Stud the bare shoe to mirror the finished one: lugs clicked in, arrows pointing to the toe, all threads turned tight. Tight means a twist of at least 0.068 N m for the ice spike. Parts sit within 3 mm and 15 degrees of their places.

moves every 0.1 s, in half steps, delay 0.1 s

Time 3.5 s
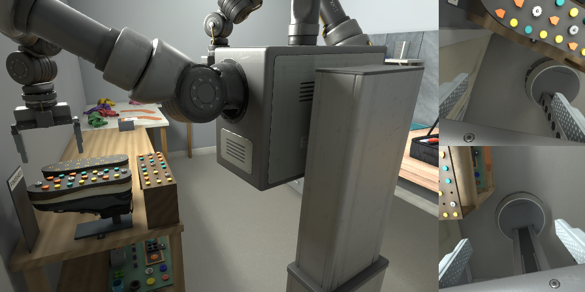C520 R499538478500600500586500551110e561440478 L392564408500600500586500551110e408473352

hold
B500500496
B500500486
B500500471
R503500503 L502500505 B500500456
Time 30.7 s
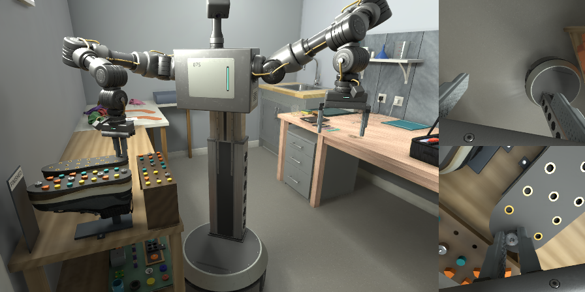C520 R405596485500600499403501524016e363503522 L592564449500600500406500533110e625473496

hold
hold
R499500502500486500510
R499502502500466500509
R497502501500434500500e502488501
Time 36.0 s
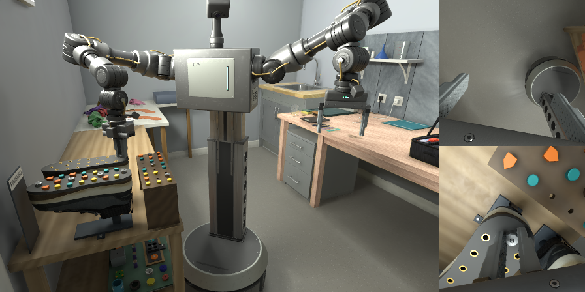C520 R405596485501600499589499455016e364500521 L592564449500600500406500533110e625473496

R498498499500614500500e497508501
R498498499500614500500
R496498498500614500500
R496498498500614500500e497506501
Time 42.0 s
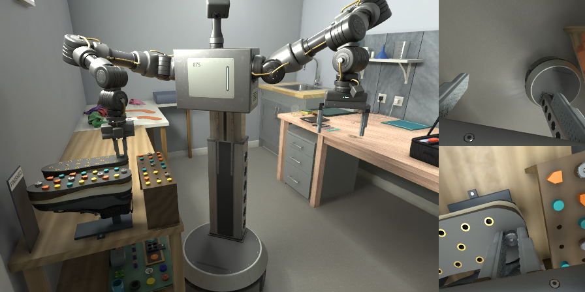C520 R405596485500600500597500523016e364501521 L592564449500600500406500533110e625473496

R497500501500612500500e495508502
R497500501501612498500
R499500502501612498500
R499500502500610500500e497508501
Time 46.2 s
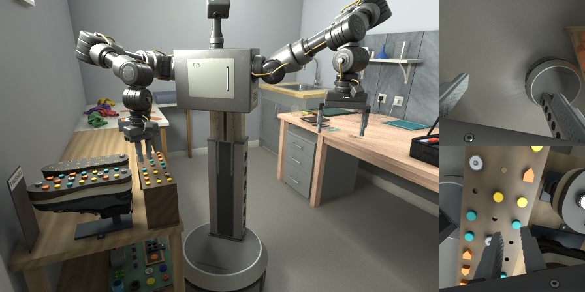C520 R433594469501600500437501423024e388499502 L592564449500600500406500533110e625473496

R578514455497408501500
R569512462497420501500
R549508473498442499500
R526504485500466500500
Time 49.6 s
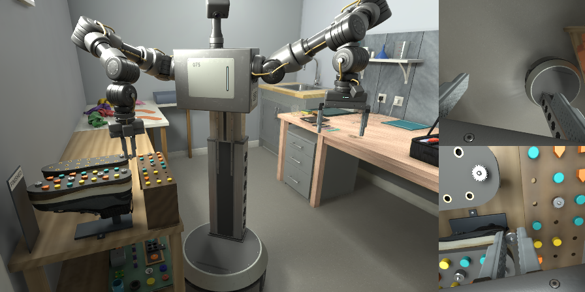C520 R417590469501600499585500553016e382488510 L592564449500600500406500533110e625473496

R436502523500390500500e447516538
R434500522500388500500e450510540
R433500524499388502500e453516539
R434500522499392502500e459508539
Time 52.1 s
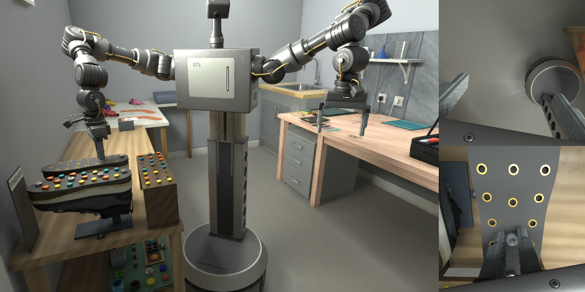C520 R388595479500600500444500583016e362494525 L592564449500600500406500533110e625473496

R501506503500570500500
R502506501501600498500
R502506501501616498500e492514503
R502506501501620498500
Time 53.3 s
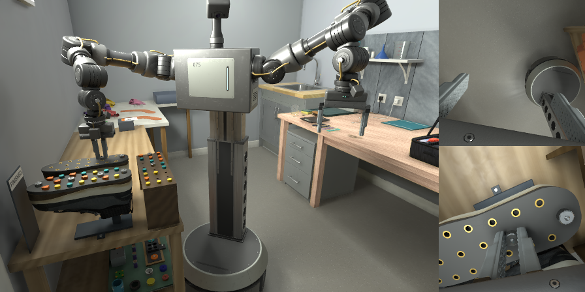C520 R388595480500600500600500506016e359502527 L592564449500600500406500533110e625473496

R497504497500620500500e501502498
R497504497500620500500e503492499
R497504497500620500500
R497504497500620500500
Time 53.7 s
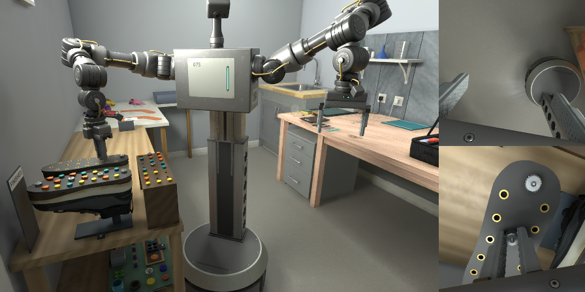C520 R389595479501600500572500430016e359503527 L592564449500600500406500533110e625473496

R496504498500622500500e500496500
R494504498500620500500
R494504498500618500500e500500500
R496504500500620500500
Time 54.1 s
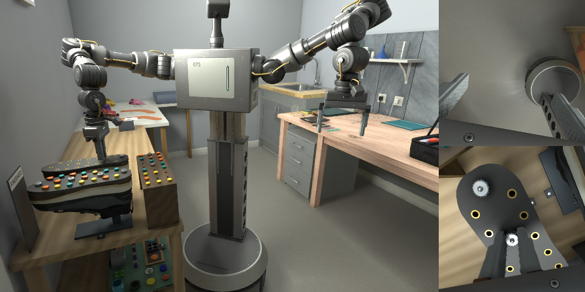C520 R389595479501600500497500400016e358503527 L592564449500600500406500533110e625472496

R496504500500620500500e503494499
R496504500500622500500
R495504502500622500500e500504500
R497504503501622498500e500502500
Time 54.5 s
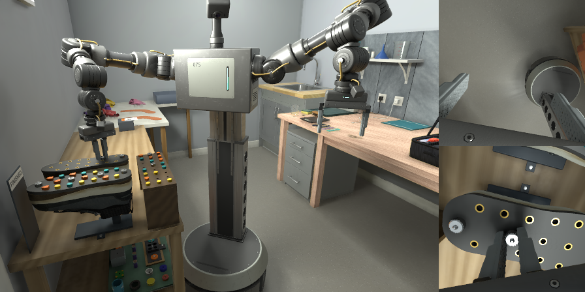C520 R389595479500600499424500435016e358503527 L592564449500600500406500533110e625473496

R497504503501620498500e503494499
R497504503501614498500
R498504504501598498500
R498504504501572498500
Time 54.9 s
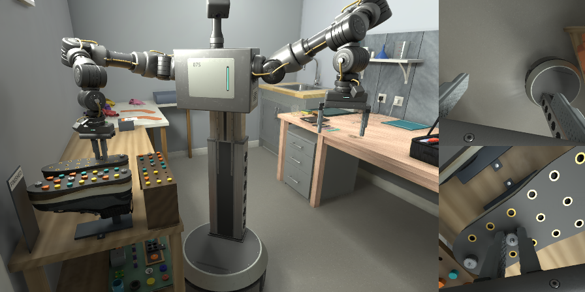C520 R388595479500600499401500511016e358503527 L592564449500600500406500533110e625473496

R498504504501540498500
R499502502501516498500
hold
hold
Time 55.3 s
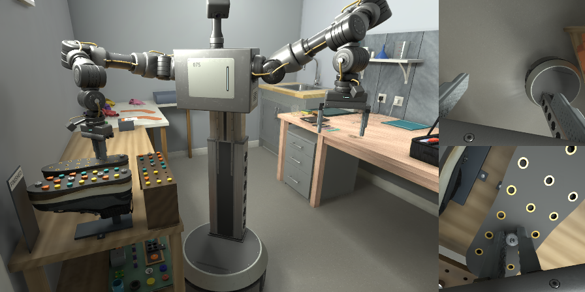C520 R388595479500600499410500544016e358505527 L592564449500600500406500533110e625473496

R499502502500486500510
R499502502500468500509e503490499
R498502504500436500500
R499500502500408500500
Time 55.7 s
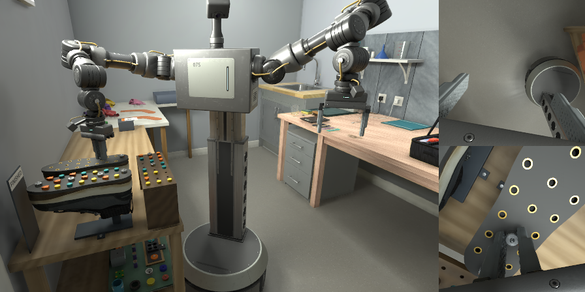C520 R388595479500600499406500535020e358504527 L592564449500600500406500533110e625473496

R500500500500390500500
R501498498500386500500e508482497
R500498500500386500500
R500498500499388502500
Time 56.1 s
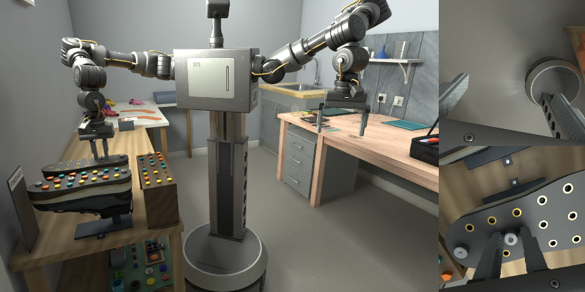C520 R388595479501600500406500465025e359502527 L592564449500600500406500533110e625473496

R500500500499388502500e505484498
R499500502500388500500
R500500500500386500500
R500500500500386500500e508484497
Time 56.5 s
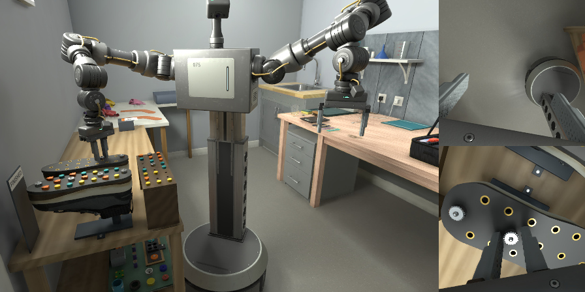C520 R388595479500600500459500409025e360499526 L592564449500600500406500533110e625473496

R502500501499386502500e506492496
R499500502499388502500
R500500500500388500500
R500500500500388500500e500498500
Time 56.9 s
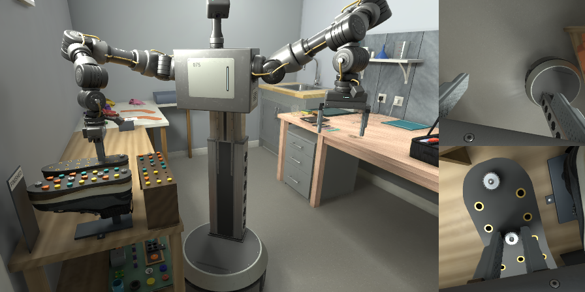C520 R388595479500600500536500407025e361497526 L592564449500600500406500533110e625473496

R500500500500386500500e495508502
R499500502500388500500
R500500500500386500500
R500500500500388500500e500502500
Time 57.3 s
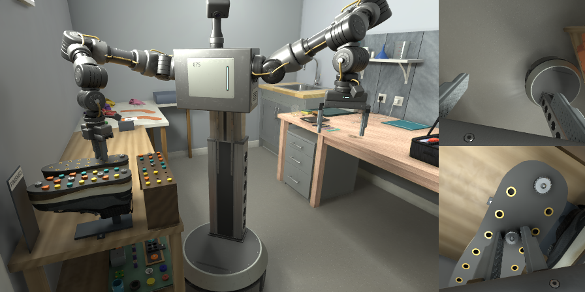C520 R388595479500600500592500461025e361497526 L592564449500600500406500533110e625473496

R500500500500388500500
R500500500500386500500
R500498500498386499500
R500500500498386499500e497506501
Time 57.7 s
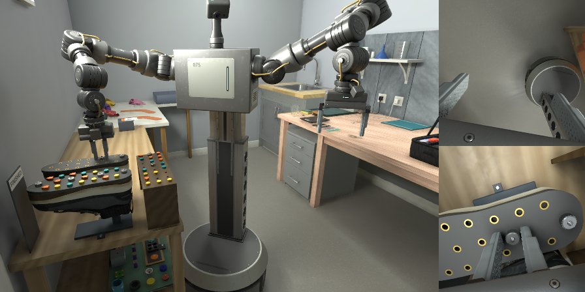C520 R388595479500600500593500538025e361497526 L592564449500600500406500533110e625473496

R499500502499388502500
R499500502499388502500
R500500500500388500500e497502503
R500500500500386500500
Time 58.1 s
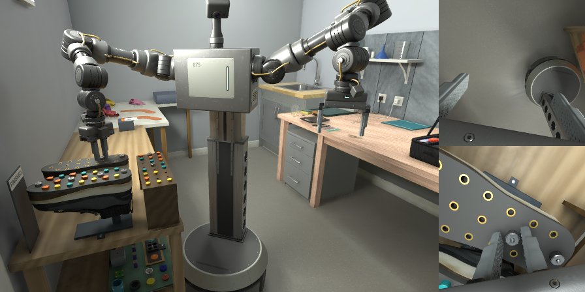C520 R388595479500600499538500593025e361496526 L592564449500600500406500533110e625473496

R500500500500386500500
R500498500500392500500
R499500502500414500500
R500500500500442500484
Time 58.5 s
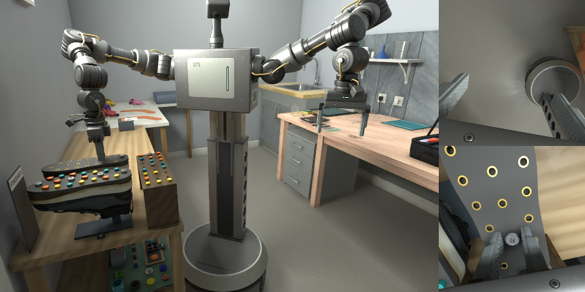C520 R388595479501600500461500592025e361496526 L592564449500600500406500533110e625473496

R500500500500480500500
R500500500500516500500
R500500500500560500500
R500500500500592500500
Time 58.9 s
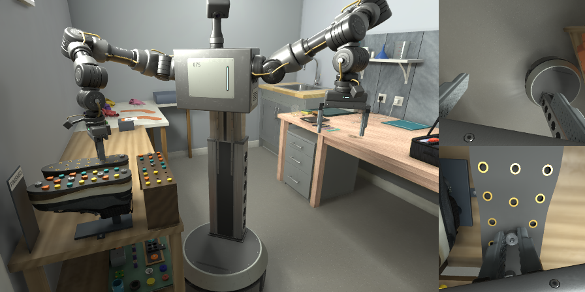C520 R388595479501600500444501583016e362495526 L592564449500600500406500533110e625473496

R500500500500610500500
R500500500500614500500
R500500500500614500500e495512502
R500500500500614500500
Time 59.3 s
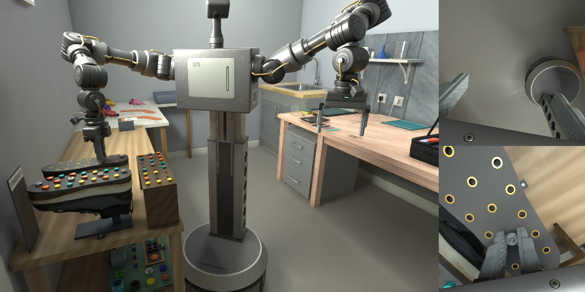C520 R388595479500600500511500599016e360499526 L592564449500600500406500533110e625473496

R500500500501614498500
R500500500501616498500
R501500498501616498500e495512502
R499500497500612500500
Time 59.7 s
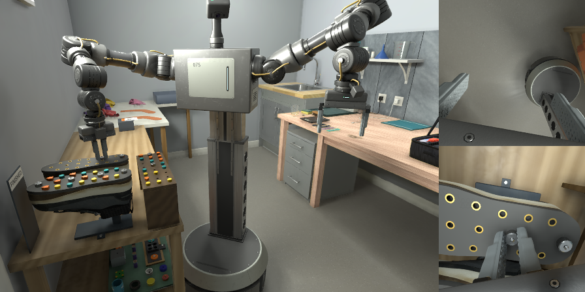C520 R388595479500600500580500561016e359502527 L592564449500600500406500533110e625473496

R499500497500612500500
R499500497500614500500
R499500497500614500500e499494502
R498500499500614500500e502488501
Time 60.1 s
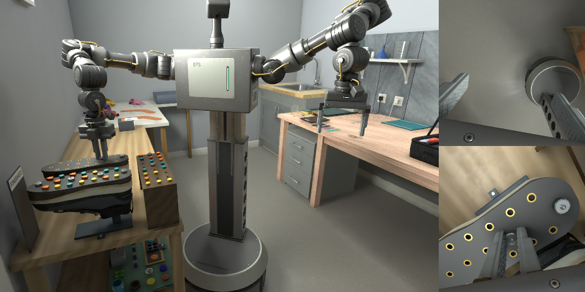C520 R389595479500600500599500485016e358505527 L592564449500600500406500533110e625473496

R496500498500614500500
R496500498500612500500e497504503
R496500498498614499500e502492501
R496500498498614499500
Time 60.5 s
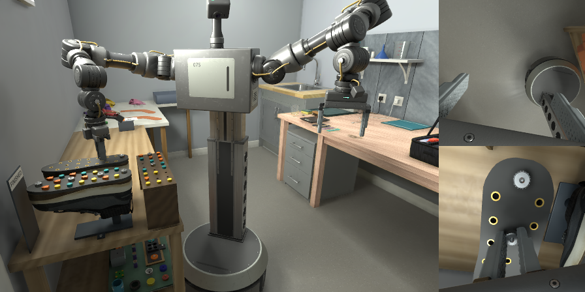C520 R389595479501600500559500419016e358504527 L592564449500600500406500533110e625473496

R496500498500614500500
R496500498500614500500e497502503
R496498500500614500500e502488501
R496498500500616500500
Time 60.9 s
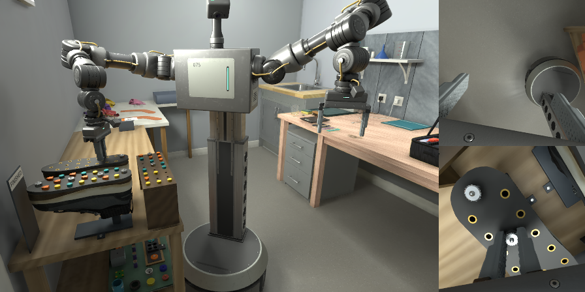C520 R389595479501600500483500401016e358504527 L592564449500600500406500533110e625473497

R497498501502616501500
R497498501502614501500e503496497
R497498501500612500500e505486498
R497498501500614500500
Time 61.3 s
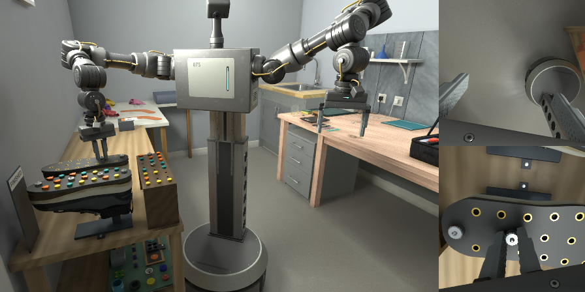C520 R389595479501600500417500444016e358504527 L592564449500600500406500533110e625473496

R497498501500616500500
R497498501501610498500e497510501
R497498501501592498500
R499498502500568500500
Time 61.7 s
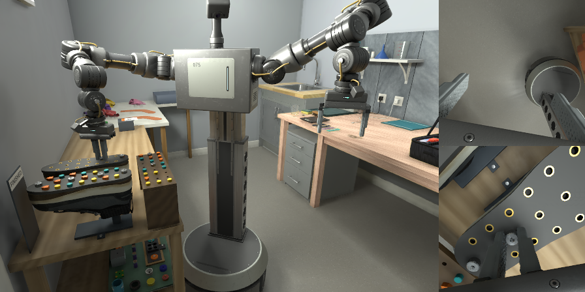C520 R388596479500600499402500520016e358505527 L592564448500600500406500533110e625473496

R499498502500538500500
hold
hold
hold
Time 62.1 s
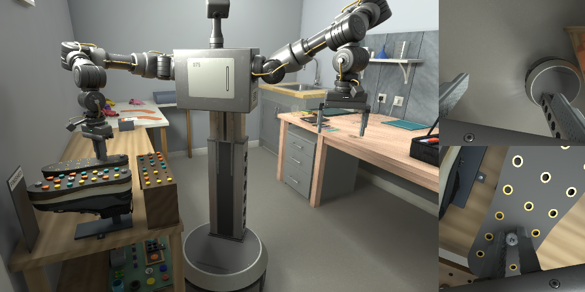C520 R388596479500600500413500549016e358506527 L592564448500600500406500533110e625473496

R499500502500486500510
R499500502500468500509
R499500502500434500500
R500500500500404500500e505484498
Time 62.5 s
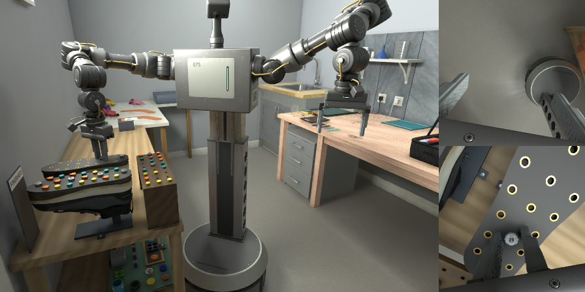C520 R388596479500600500407500536026e358506527 L592564449500600500406500533110e625473496

R500500500500390500500
R500500500500388500500
R500500500500386500500e505486498
R500500500499384502500
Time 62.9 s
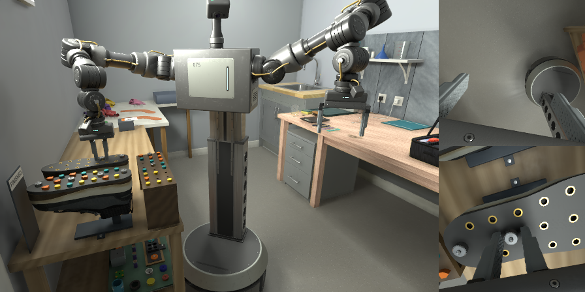C520 R388596479501600500408501461025e358504527 L592564449500600500406500533110e625473496

R500500500499386502500
R500500500500386500500e505484498
R500498500500386500500
R500498500500386500500
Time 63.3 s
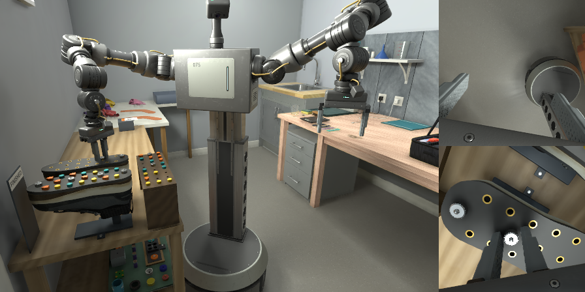C520 R388596479501600500464500407025e360501526 L592564449500600500406500533110e625473496

R499500502500386500500e508484497
R500500500499386502500
R500500500497384501500e502494501
R500500500500386500500
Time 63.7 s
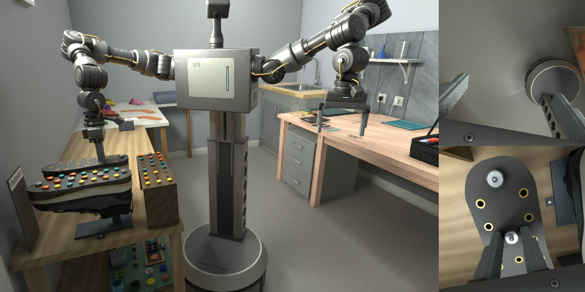C520 R388596479500600500542500409025e361497526 L592564449500600500406500533110e625473496

R499500502500386500500
R500500500500384500500e497502501
R500500500500386500500
R500500500500386500500
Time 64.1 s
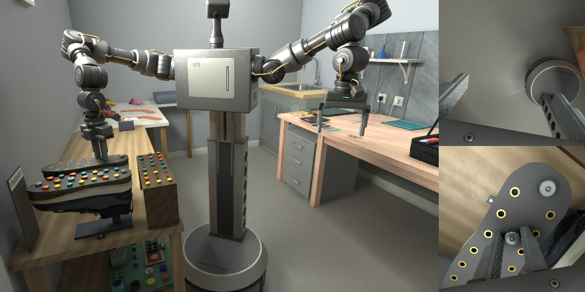C520 R388596479500600500595499468025e361497526 L592564449500600500406500533110e625473496

R500500500500384500500e499498502
R499500502499386502500e494510504
R500500500499386502500
R500500500500386500500
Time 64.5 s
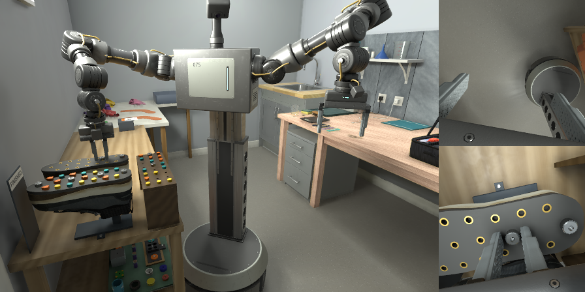C520 R388596479500600500589500546025e361497526 L592564449500600500406500533110e625473496

R500498500500386500500e500500500
R500498500500384500500
R499500502500386500500
R500500500500386500500
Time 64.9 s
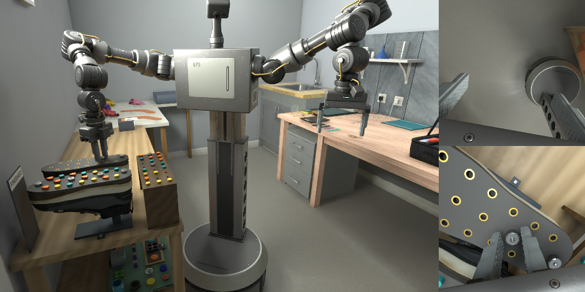C520 R388596479500600500528500596025e361497526 L592564449500600500406500533110e625473496

R500500500500388500500
R500500500500390500500
R500500500500412500500
R500500500500442500483
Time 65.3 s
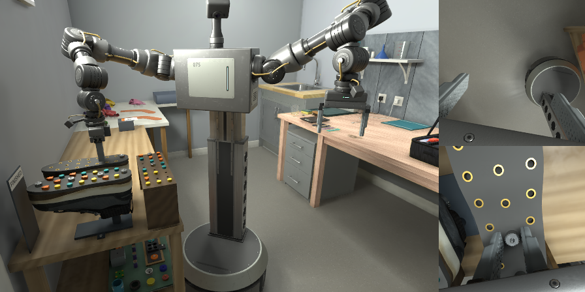C520 R388596479500600500453500588025e362495525 L592564449500600500406500533110e625473496

R500500500500480500500
R500500500500516500500
R500500500500560500500
R499500502500594500500e494508504
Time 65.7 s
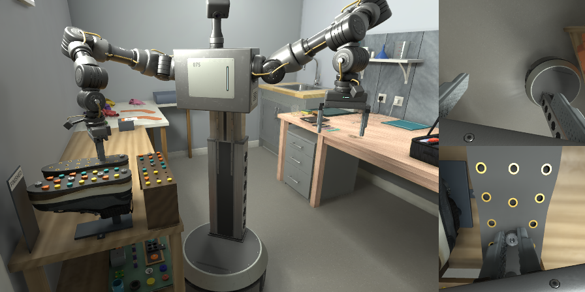C520 R388596479500600500447500585015e362494525 L592564449500600500406500533110e625473496

R499500502500610500500
R500500500500612500500
R500498500500612500500
R500498500498614499500
